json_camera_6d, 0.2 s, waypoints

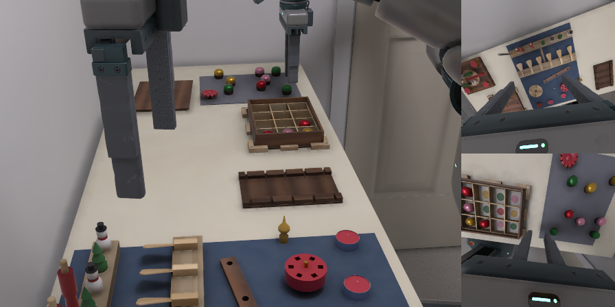R 149 -193 1372, 3 88 47, -6 -47 88, 33. L -81 -6 558, 3 88 48, 12 -48 87, 128. Base. Camera 563, -3 -88 -48
{"right": {"position": [0.149, -0.193, 1.372], "rotation": [-0.998, 0.051, -0.043, -0.062, -0.466, 0.883], "gripper": 0.033}, "left": {"position": [-0.081, -0.006, 0.558], "rotation": [-0.993, -0.031, 0.115, 0.115, -0.480, 0.870], "gripper": 0.128}, "base": [0.000, 0.000, 0.000]}

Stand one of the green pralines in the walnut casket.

{"right": {"position": [0.146, -0.201, 1.423], "rotation": [-0.998, 0.052, -0.043, -0.062, -0.478, 0.876], "gripper": 0.033}, "left": {"position": [-0.081, -0.006, 0.558], "rotation": [-0.993, -0.032, 0.114, 0.115, -0.479, 0.870], "gripper": 0.128}, "base": [0.000, 0.000, 0.000]}
